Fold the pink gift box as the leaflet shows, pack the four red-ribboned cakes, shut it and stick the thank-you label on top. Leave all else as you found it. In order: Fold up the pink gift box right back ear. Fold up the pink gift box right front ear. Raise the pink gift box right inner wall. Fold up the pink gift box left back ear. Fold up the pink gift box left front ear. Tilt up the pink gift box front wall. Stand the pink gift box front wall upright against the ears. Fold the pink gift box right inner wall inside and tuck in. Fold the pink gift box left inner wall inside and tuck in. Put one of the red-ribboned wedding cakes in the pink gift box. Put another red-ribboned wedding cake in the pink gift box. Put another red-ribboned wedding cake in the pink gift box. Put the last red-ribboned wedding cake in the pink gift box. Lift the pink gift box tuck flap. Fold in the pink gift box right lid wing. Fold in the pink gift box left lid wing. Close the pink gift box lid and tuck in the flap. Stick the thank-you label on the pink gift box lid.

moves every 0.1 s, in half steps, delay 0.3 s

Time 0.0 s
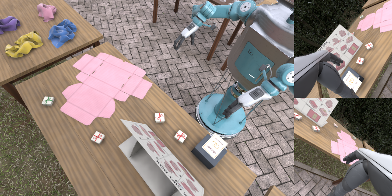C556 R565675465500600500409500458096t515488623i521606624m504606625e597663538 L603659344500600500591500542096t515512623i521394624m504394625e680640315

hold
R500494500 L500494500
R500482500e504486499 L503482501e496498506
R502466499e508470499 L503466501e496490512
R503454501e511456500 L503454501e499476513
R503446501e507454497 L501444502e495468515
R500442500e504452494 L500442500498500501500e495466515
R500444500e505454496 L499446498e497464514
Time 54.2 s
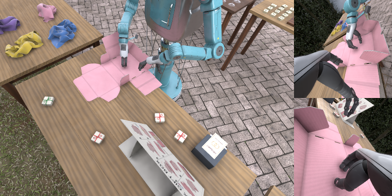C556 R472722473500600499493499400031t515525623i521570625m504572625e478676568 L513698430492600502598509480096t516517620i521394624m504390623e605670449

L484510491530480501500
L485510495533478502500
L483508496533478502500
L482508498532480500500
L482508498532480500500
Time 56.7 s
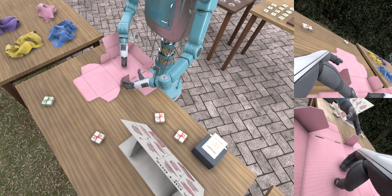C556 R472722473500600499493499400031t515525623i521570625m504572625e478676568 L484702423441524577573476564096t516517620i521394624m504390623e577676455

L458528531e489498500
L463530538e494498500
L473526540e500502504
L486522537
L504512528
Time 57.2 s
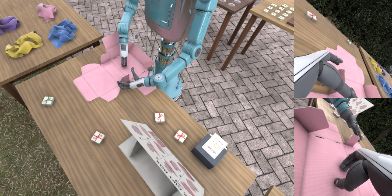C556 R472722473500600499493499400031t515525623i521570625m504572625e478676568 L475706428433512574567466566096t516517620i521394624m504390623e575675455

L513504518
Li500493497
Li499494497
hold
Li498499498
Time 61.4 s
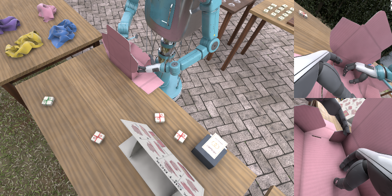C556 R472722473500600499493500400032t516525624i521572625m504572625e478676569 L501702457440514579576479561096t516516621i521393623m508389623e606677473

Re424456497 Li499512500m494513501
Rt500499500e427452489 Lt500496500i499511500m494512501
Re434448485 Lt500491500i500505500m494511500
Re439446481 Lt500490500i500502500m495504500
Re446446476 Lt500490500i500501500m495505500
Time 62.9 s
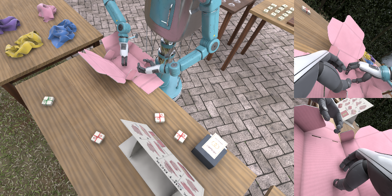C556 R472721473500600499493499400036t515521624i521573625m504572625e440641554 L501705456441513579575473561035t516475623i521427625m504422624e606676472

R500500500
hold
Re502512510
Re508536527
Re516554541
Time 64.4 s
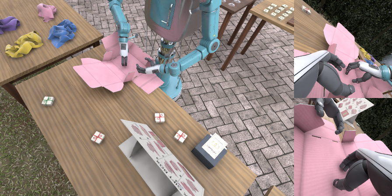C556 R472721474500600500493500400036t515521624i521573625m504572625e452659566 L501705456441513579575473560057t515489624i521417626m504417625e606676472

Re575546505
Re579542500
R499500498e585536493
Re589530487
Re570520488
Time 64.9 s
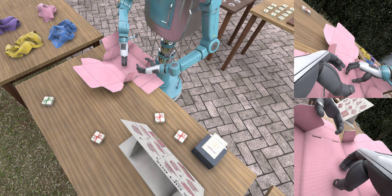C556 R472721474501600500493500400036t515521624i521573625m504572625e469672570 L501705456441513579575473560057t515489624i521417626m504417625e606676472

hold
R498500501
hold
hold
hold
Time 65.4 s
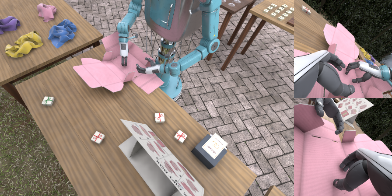C556 R472721474500600500493500400036t515521624i521573625m504572625e486678568 L501705456441513579575473560057t515489624i521417626m504417625e606676472

R499500498 L497500499 B499500500
R493500494 L494500496 B497500500
R489500489 L490500491 B493500500
R487500488 L487500488 B490500500
R487500488 L485498489 B490500500
R488498490 L488500490 B491500500
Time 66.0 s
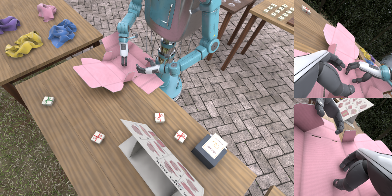C556 R472722474500600500493500400036t515521624i521573625m504572625e486678568 L501705456441513579575473560057t515489624i521417626m504417625e606676472

R491500493 L490500491 B495500500
hold
hold
L500502500
R500500500
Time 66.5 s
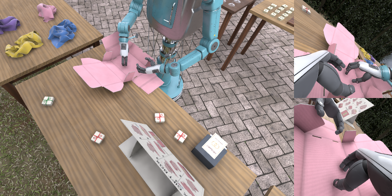C556 R472721474500600500493500400036t515521624i521573625m504572625e488677568 L501705457441513579575473560057t516489624i521417626m504417625e606677473

hold
hold
R493500477500498500500e481492479 L500494494t500502500i500498500m500498500
R485498456500496500500e463482461 L499486487t500508500i500492500m500492500
R482498449e456476457 L498484479t500513500i500487500m500487500
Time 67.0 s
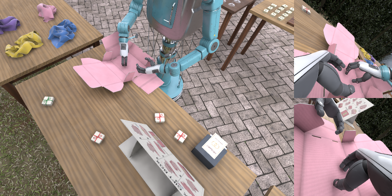C556 R472721474500600500493500400036t515521624i521573625m504572625e487677567 L501705456441513579575473560057t515489624i521417626m504417625e606677473

R483500457500498500500e462476463 L496484478t500516500i500484500m500484500
R486500469e476482471 L493486477500498500500t500517498i500488499m500483499
R489500476 L490486474502498499500t500514497i500487496m500486498
R490502478 L489488470503496497500t500509497m500491498
R492500484 L488490468
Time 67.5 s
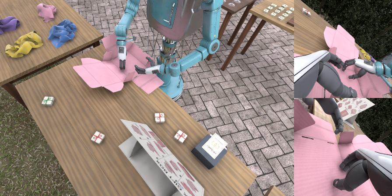C556 R469721465500600500495500400036t515521624i521573625m504572625e480673559 L501702453441513579575473560084t515502624i521403626m504404626e606677470

R505496507 L488490468502496499500
R517490534 L488490468502496499500
R524490557e496514562 L486488469501496497500
R523490564 L486490469501496497500
R515494544 L486490469501496497500
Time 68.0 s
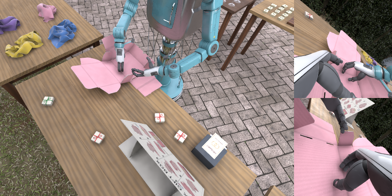C556 R467721461500600500495500400036t515521624i521573625m504572625e478671556 L498699445439513578573471562096t515516621i521394624m504390624e603676465

L488490468502496499500
L487490466504496499500
L485488467503494497500
L486488469
L486488469501496497500
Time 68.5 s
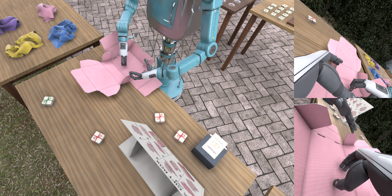C556 R471719472500600500495500400036t515521624i521573625m504572625e478674567 L494696437436513576570469564096t515516621i521394624m504390624e599675460

L488490468502496499500
L489492470502496499500
L492494479
hold
hold
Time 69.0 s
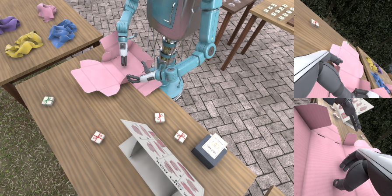C556 R471719472500600500495500400036t515521624i521573625m504572625e478674567 L490693429434512574567466566096t515516621i521394624m504390624e595674455

hold
hold
R500510500500502500500
R502518499500504500500
R504524500500506500500
R506522498500506500500
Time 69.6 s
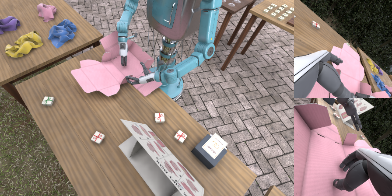C556 R471719472500600500495500400036t515521624i521573625m504572625e478674567 L489692426433512573566466566096t515516621i521394624m504390624e593673453

R506522498500506500500
R504528500500506500500 L498500501
R503530503t502503500
hold
Rt504505501
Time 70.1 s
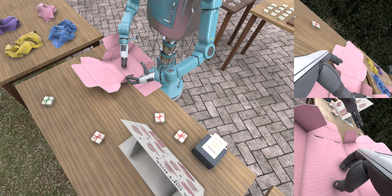C556 R472722471500600500490500401039t513518624i521572625m504572625e480675566 L490692426433512573567466566096t515516621i521394624m504389624e593673454

Rt504506501i500501501
Rt505507501
Rt506508500 L489508504
L470520516500504500500
Rt506509499i500502500 L455530524500506500500
Rt507509499 L451532528500508500500
Rt507510499 L459530527499506498500
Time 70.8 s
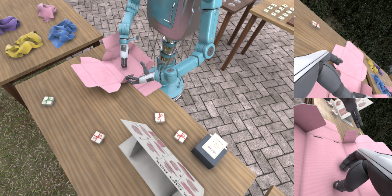C556 R472722471500600500489500401039t512518625i521571625m504572625e481675566 L489692427433512573567466566096t515516621i521394624m504389624e593673454

Ri500502501 L471528526499506498500
Rt508511500 L487526522
Rt508511499 L504520516
Rt509512499 L511512511
hold
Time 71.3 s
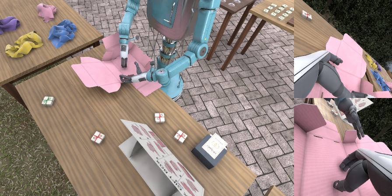C556 R472722471500600500489500401039t513518624i521572625m504572625e481675566 L479700434438512577570466562096t515516621i521394624m504389624e583674456

Rt509513498 Lm499501500
hold
Rt509513498 L499504498
R504532505502502499500 Lm498501500
Ri500503500 L506500504
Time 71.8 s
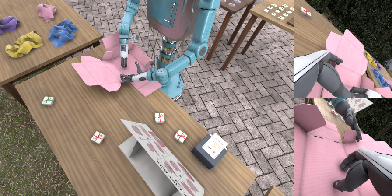C556 R472722471500600500489500401038t514519625i521572626m504572625e481675566 L480702437438513577571466562096t515516621i521394624m505389623e584675457

L515492511
Rt503505500 L524490517502502499500m497502500
Rt502504500 L528492517
Rt501502501i500503501 L529496519502504499500
Rt501501501 L531498518502508499500m496503501
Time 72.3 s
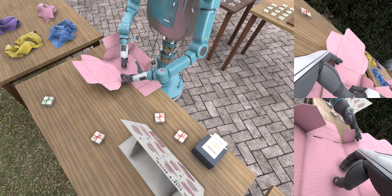C556 R472722471500600499489499401031t519526623i521572625m504572625e481675566 L481701438438513577571467562096t515516621i521394624m505388623e586675458

Rt500500501 L531502520503510501500
Rt499499501i500504501 L532506518501508502500
Rt499498501 L531510520500508500500
Rt498497501 L531516520500510500500
Rt498496501 L526518518501508502500m495501500
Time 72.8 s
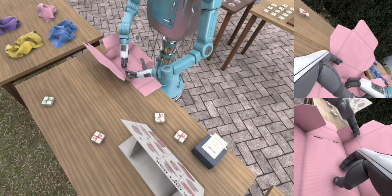C556 R472722471500600499488499401031t518526624i521572625m504572625e481675566 L489698443441513580574469559096t515516621i521394624m506390623e594676460

Rt497495501i501505501 L522522517501504502500
Rt497495501 L516524520500500500500m494499500
Rt497494501 L514526520502500499500m494498500
Rt497493501 L509522513502500499500m493497500
Rt496492500i501505500 Lm492498500
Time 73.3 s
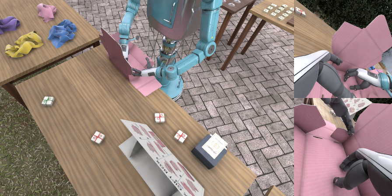C556 R472722470500600499488499401031t517526624i521571625m504572625e481675566 L496700448446513583579474556096t515516621i521393624m506392623e598676463

hold
Rt496491501 Lm491499499
Rt495491502i501506501 Lm490500499
R499524509m500501501 Lt500496502i500505502m494505502
R500508511t495490502 L499516498507500491500t500490503i500510501m496511502
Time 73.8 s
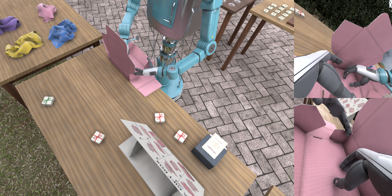C556 R473722470500600499488499401033t517524623i521572625m504572625e481675566 L498702450445514582579478557096t515516621i521393624m508389624e600677467

R501484513t495484501i501509501m500505501e485496512 L497516497509500490500t500487503i500512501m496512502
R507452512t497478500i500514500m500512500e482494513 L497514499i500511500m495510501
R516422509t501489499i500508499m500510499e485494506 L498512501i500504500m495511501
R525410510t503500499i499501499m500505499 L497512499507502491500t500494500i500504500m495511500
R536414516t503505500i499496500 L496512500m495505500
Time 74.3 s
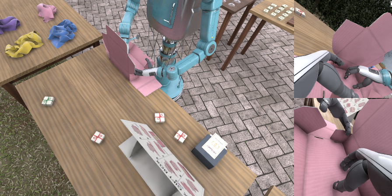C556 R473720472500600501488501401050t512513625i522581626m504576626e480675567 L497702450445513582579477557088t515506624i521406626m510399625e600677466

R557442525500498500500t502505500 L496512500508500493500t500495500m495505500
R581476531 L496514501508500493500t500498500m495500500
R592504533502496499500 L496514501t500490501i500506500m495503500
R592518533500496500500 L496514500508502493500t500482500i500511500m496506500
R587528531 L494516500t499500500i500498500m497499501
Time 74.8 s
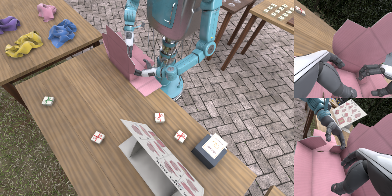C556 R483701477500600500489500401058t515510624i521583626m504583625e479675569 L496702449445513583579474556072t515498624i521412626m509410625e599677465

R575536523496500500500 L494516502507502491500m496497501
R549542505491502499500 L494516502m495494500
R526548490487504501500 L495516498508500493500m494494500
R515550483485506501500 L495516498508500493500t501501500m493493500
R511544485487506501500 Lm493492500
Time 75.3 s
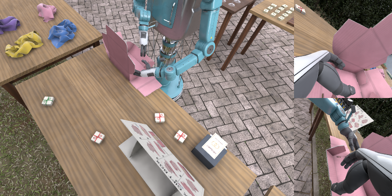C556 R505707484500600497490497400057t515511624i521583626m504583625e492679576 L495702448446513583578472556064t515493625i522413626m509415626e597677464

R505526492 Lm492490500
Lm492489500
Lm491488499
R497502499500500500500 Lm490488499
Lm489487499
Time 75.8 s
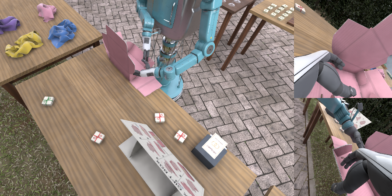C556 R509716481499599488486488402057t515511624i521583626m504583625e498680581 L494702448446513583578471555066t515495625i521412626m508416626e597676463

R493496492 Lm489487499
R485488484 Lm489486498
R479484480 Lm489485498
R479486478 Lm488485498
R478488476 Lm488484498
R475490475504500499500 Lm488484498
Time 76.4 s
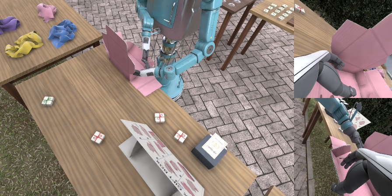C556 R507714479498599488486488402057t515511624i521583626m504583625e497680580 L494701449446513583578472555067t515495625i521411626m506415625e597676463

R475492475508500499500 Lm488484498
R477492473510500498500
R478492472508500499500t499502500 Lm488484498
R478490472 Lm488483498
R478490472502500499500t498503500
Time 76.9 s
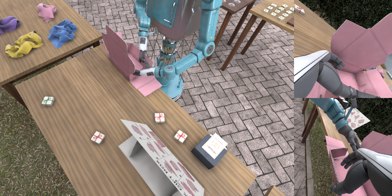C556 R502711474499600492486492401059t516509624i521583626m504583625e494679573 L494701449446513583578472555068t515495625i521411626m505414625e597676463

R478490472 Lm487483497
R483494479t498504500
Rt499505500 Lm487484497
Rt499506500
Lm487486497
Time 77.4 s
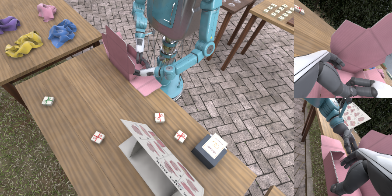C556 R497709469499600495486495401060t515508624i521583626m504583625e491678565 L494701449446513583579473556069t515495625i521411626m504411626e597677463

Rt499507500
R497500493 Lm487487497
R494502490t499508500
R491502487 Lm487488497
Rt499508499
hold
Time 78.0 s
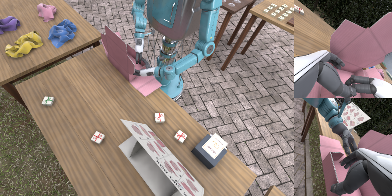C556 R497708468499600495486495401059t515509625i521583626m504583625e491678564 L494701449446513583579473555070t515495625i521411626m504410625e597677463

R498500494
Lm488488498
Rt500507500 Lm488489498
L502530495502500499500
L504536494494498511500
L505540496488496518500m488489499
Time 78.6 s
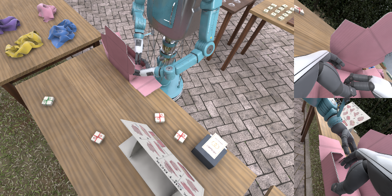C556 R496709467499600495486495401058t515510624i521583626m504583625e490677563 L494701449446513583579473556070t515495625i521411626m504410625e596677463

L504540499484496521500m488490499
L502538499488498518500
L502534499494498513500
Rt499504500 L503532501497500508500m490496499
L501532504496500506500m490498499
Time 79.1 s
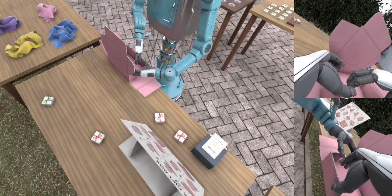C556 R496708467499600495486495401056t515512624i521583626m504583625e490677563 L494704449442515580581494559071t515495625i521411626m503408626e594678468

Rt499503500 L501528502499500503500t498496500i500503500m496498500
L501526502t496484499i500510500m501505500
Rt499502500 Lt495474497i499517499m501511500
Rt500500499 Lt494479497m500513499
Rt500497500 Lt494488497i500510498m497513499
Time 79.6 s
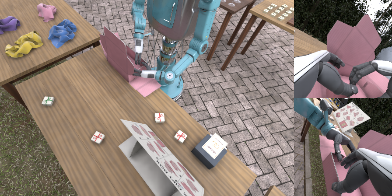C556 R496708467499600494486494401055t515513625i521583626m504583625e490677563 L494706449440514579580512559070t522493625i521412626m503404625e589679471

R503498503504496499500t501496500 Lt493507501i500492501m497506500
R509480513509490495500 Lt493501500i501499500m497508500e502498493
R511464524513484491500i502499499 L503518501t493500500
R507454523518480487500t500499500e451480478 Lt493504500i500499500m497501500e507498491
R494454528521476483500t500504500i500497500m500496500e427470479 Lt493514501i500487501m497497501
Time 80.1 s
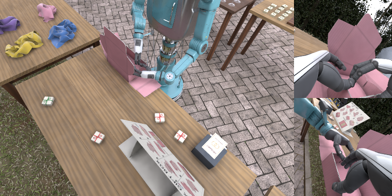C556 R495708467500600495486495401056t515513624i520584626m504583625e490677563 L494707449440514579580511559041t523476624i521428625m507414625e589679471

R480466548517474478500t500505500i500495500m500495500e418470510
R469482574511474474500t500501500i499499500m500499500e431478550 Lt492512500i500491500
R462498592507474474500t500510499i500494500m500497500 L503520503t491508500
R459508599504476473500t499500500i500500501m500500501
R456512603498478473500t500509499i500493500m500496500
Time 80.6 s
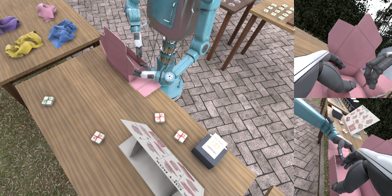C556 R496698475511599510505509401051t515514624i521580625m504580625e477672561 L494707449440514579580511559056t524485625i521416626m508413625e591679469

R457510605493482475500t500497500i500501500m500499500 Lt491505499i500499500m496500500
R457510606486486475500
R457512605481488477500i500503500
R451514600478490476500e512466609 L504522500t490504500
R446516594475494480500e518470592
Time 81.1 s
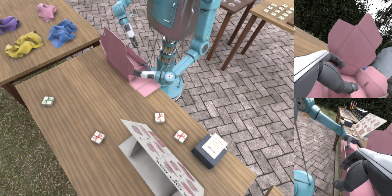C556 R487698501531594514527506404041t515520624i521575625m504577625e467668586 L494707449440514579580510559063t525490625i521413626m508412626e591679469

R440520579469500486500
R437522565466506494500
R433524554463510497500
R428526547463510497500t500496500i500504500m500504500
R426526537463510497500t500494500i500506500m500506500
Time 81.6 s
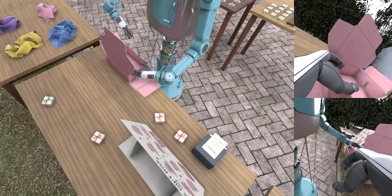C556 R474701525547588496532479408047t515516624i521578625m504578625e470660613 L494707449440514579580510559065t526492625i521412626m508412626e591679469

R428522524464510501500 L503524501
R435516510467514508500
R442512499469518514500
R446508489470520516500
R446506482472520515500
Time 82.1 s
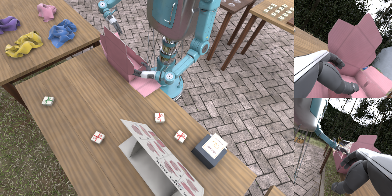C556 R456707536546580463523448417057t515511624i521583625m504583625e476661616 L494707449440514579580511559065t526492625i521412626m508412626e590679469

R445504478472522515500 L504524500
R451504474473520513500
R467506459480510510500
R485504444488502507500
R498504434495494504500
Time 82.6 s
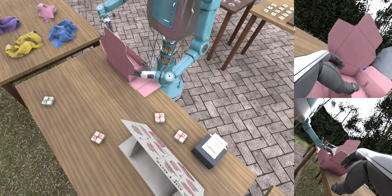C556 R441708532528570435517429431058t515510624i521583625m504583625e478667609 L494707449440514579580511559064t526491625i521412626m508412626e590679469

R506504438500492500500
R505502462
R501502485500498500500
L505526502
hold
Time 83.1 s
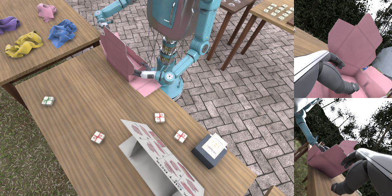C556 R437709519524564427520423439058t515510624i521583625m504583625e475671596 L494707449440514579580511559064t526491625i521412626m508412626e590679469

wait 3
L504524500
hold
R499502496
hold
hold
R511490483488494496500t500502500i500499500m500499500
R525482469477486492500t500499500i500501500m500501500
R533478457479484491500
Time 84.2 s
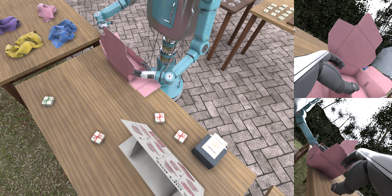C556 R437709517524564427520423439058t515510624i521583625m504583625e475671595 L494707449440514579580511559064t527491625i521412626m508412625e590679469

R534478455486488492500i500501500m500501500
R535476452490490495500
R535478452490490497500t500501500i500499500e505504481
R533482453495490498500
R530484456499488498500t500498500i500503500m500502500
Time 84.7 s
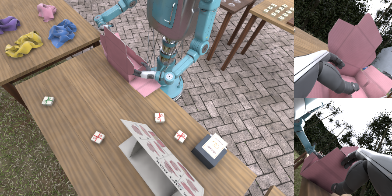C556 R444704510534553422521415452060t515510624i521584625m504584625e475672588 L494707449440514579580511559064t527491625i521412626m508412626e590679469

R531490458504488500500i500504500
R529494459506488504500i500504500
R527504460511488506500t500497500i500506500m500503500
R526510462516488509500i500507500
R522514468523490515500
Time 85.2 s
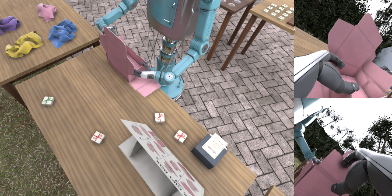C556 R453699499542549424524413457061t515509624i521584625m504585625e476673583 L494707449440514579580511559064t527491625i521412626m508412625e590679469

R517514472527492520500t500501500i500502500m500499500
R515516477529494521500
R514518480532494522500i500498500
R511520483532494522500i500497500
R509520484532494522500t500504500m501497500
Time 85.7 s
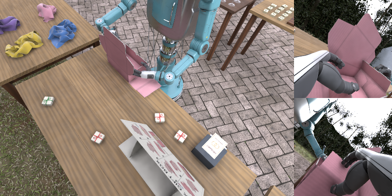C556 R459702491543565437537424447068t515506624i521590625m504588625e474672580 L494707449440514579580511559064t527491625i521412626m508412625e590679469

R508520486532496522500t500506500i500495500m501495500
R506520489530496523500i500495500
R505520492530498523500t500500501i500495500m500495500
R503520492530498523500t501506500m500499500
R502518493530500523500t501507500i500498500m500499500
